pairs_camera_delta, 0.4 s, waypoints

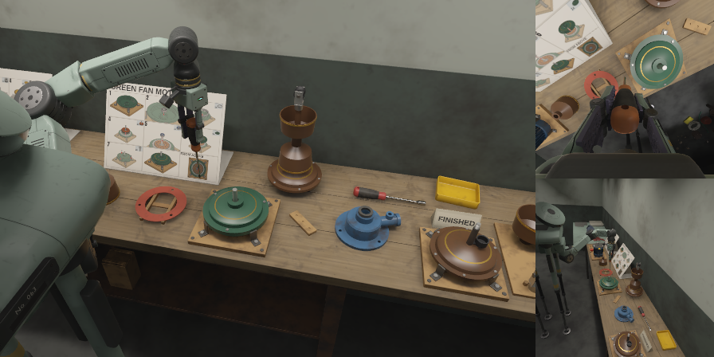R -200 -125 1133, -1 77 64, 74 44 -51, 31. Base. Camera 934, 1 -76 -65

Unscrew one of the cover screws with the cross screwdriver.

position x=+39 y=+21 z=+25 rotation rx=+0.6 ry=+4.7 rz=+3.6 grip=-9 | base forward=+0 left=+0 turn_left=+0.0
